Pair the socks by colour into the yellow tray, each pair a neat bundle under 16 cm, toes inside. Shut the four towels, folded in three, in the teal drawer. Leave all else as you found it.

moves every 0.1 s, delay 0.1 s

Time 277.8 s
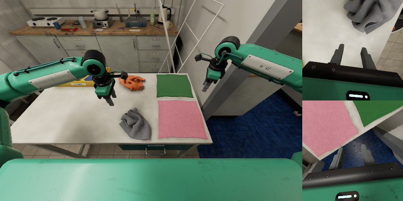C552 R574604348500600500536500593044e645556289 L454607330500600500499500400044e366564305 E500552

R496510473500492500500 L545507490500501500500
R496510473500492500500e506501490 L545507490
R496510473499492500500 L544508489
R496510473499492500500 L543508489
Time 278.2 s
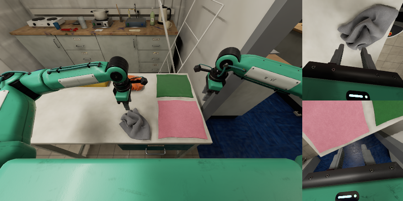C552 R573609336500600500524500597044e648558283 L474611326500600500498500400044e383567319 E500552

R496510473500492500500 L544507490500501500500
R496510474500492500500 L544507490
R496510474500492500500 L544508489
R495511473500492500500 L543508490e544504515
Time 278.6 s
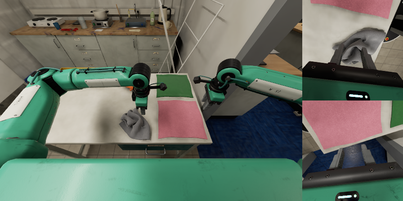C552 R571614325500600500512500599044e651560278 L494615322499600500497500400044e403571328 E500552

R495512476500493500500 L538509491
R496513480500494500500 L533511492
R497517486 L524516493
R498519493 L516519495
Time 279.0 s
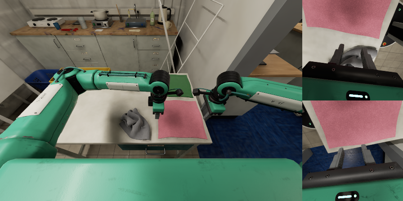C552 R570621317500600500504500600044e652562275 L509621319499600500497500400044e418574332 E500552

R498520495 L513521497
R498521495 L512522496
R498521495e499506501 L512521496
R499520496e499505501 L512520496
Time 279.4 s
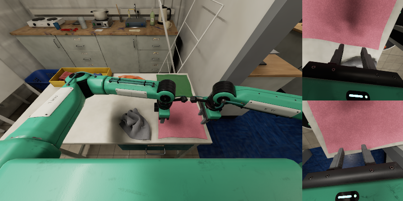C552 R569631315500600500504500600044e652565275 L515631318500600500497500400044e424579331 E500552

R499515497e499504501 L510515497
R499511497 L506511497
L502506498
R499501498
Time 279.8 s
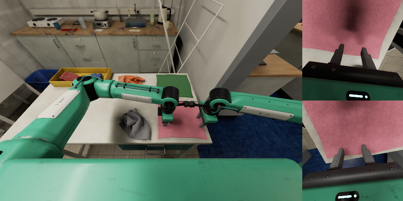C552 R569636314500600500504500600044e652567275 L518636317500600500497500400044e427583331 E500552

hold
R499499499
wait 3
R499498500 L498499500
hold
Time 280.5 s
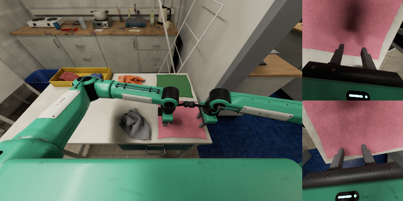C552 R569636314500600500504500600044e652567275 L518636317500600500497500400044e427582331 E500552

L499499499
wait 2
R498504497500499500500 L499504499500501500500
R498509496 L499508500
R499511496 L499510500
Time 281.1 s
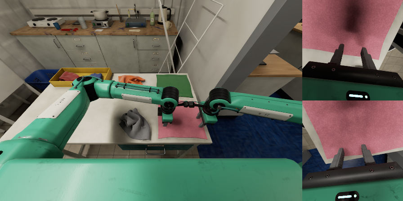C552 R569638314500600500503500600044e652568275 L518638317500600500496500400044e427583331 E500552

R499510497 L499510499
R499505497 L499506499
hold
R499499499
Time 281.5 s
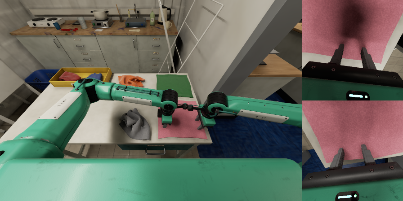C552 R569641313500600500503500600044e652569275 L518641317500600500496500400044e427585330 E500552

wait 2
R499500499 L499500499
R499501499 L499502499
R499501499 L499502499
R499502499 L499502499
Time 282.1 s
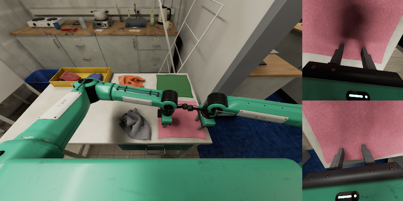C552 R569642313500600500503500600044e651569275 L518642317500600500496500400044e427585330 E500552

R499502499 L499503499
hold
R499502499
hold
hold
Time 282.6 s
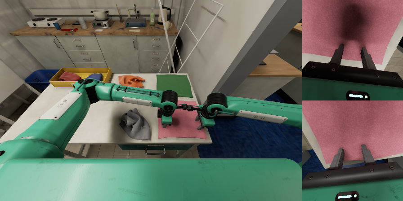C552 R569642313500600500503500600044e651569276 L518642317500600500496500400044e427586330 E500552

R499501499500500501490 L499502499500500500490
R499501499500500501490 L499502499500500500490
R499502499500500500490 L499502499500500500490
R499502499500500500490 L499502499500500500490
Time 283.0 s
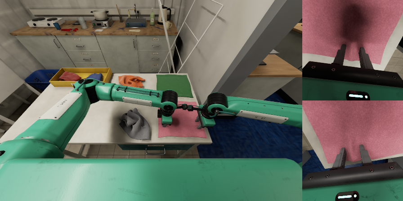C552 R569642313499600500503500600035e652569275 L518642318500600500496500400032e427586330 E500552

R499501499500500500490 L499502499500500500490
R500501499500500500490 L499502499500500500490
R500502499500500500490 L499502499500500500490
R499502499500500500490 L499502499500500500492
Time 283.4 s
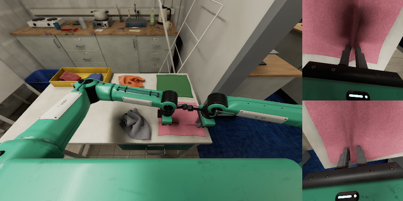C552 R569642313499600500503500600015e652569275 L518642318500600500496500400013e427586330 E500552

R499501499500500500492 L499502499500500500494
R499501499500500500495
R500502499
hold
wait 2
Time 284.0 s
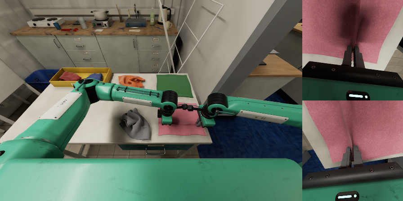C552 R569642313499600500503500600007e652569275 L518642318500600501496501400006e427586330 E500552

R500501499
hold
R500502499
hold
hold
hold
hold
hold
hold
hold
hold
L499503499
hold
L499502499
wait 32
R500500499 L499500499
R500494499e499494502 L499494499e499494499
R499485499e499485502 L499485499e499485499
R499478499500500500490e499479502 L499477498e499478500
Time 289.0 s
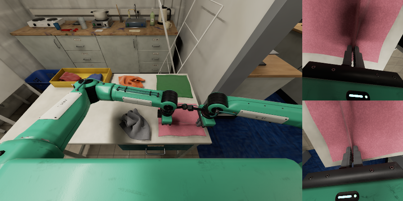C552 R569642312499600500503500600006e652569274 L518642317500600500496500400006e427586330 E500552

R499473499e500477501 L499473498e500477501
R499475499e500480501 L499476499e500479500
R499478499e499480501 L499478499e500480500
R499480499e499480502 L499480499e500480500
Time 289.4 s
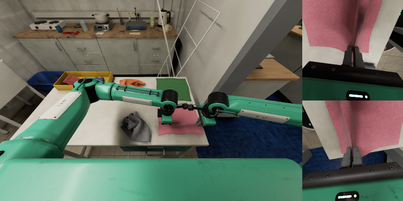C552 R569641313499600500503500600005e652569275 L518641317500600500496500400006e427585330 E500552

R499480499e499481501 L499481499e500481500
R499481499e499482501 L499482499e499482499
R500485499e499482502 L499485499e499483499
Le499491499
